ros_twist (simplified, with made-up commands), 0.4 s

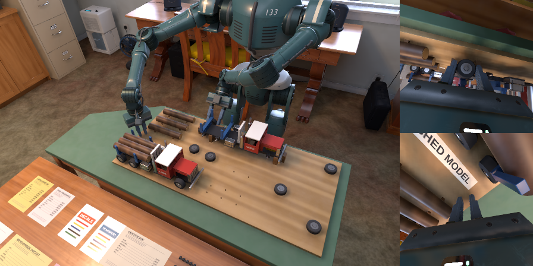R 514 -355 29, 0 1 -100, 87 -50 -1, 16. L 324 -88 48, 71 1 -71, -1 100 0, 43. Base. Camera 1116 342 845, -61 -39 -69, -49 87 -6

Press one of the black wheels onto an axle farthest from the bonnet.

right_twist: {linear: {x: -0.001, y: 0.000, z: -0.038}, angular: {x: 0.00, y: 0.00, z: 0.00}}
right_gripper: {position: 0.016}
left_twist: {linear: {x: 0.000, y: 0.000, z: 0.000}, angular: {x: 0.00, y: 0.00, z: 0.00}}
left_gripper: {position: 0.032}
cmd_vel: {linear: {x: 0.000, y: 0.000}, angular: {z: 0.000}}
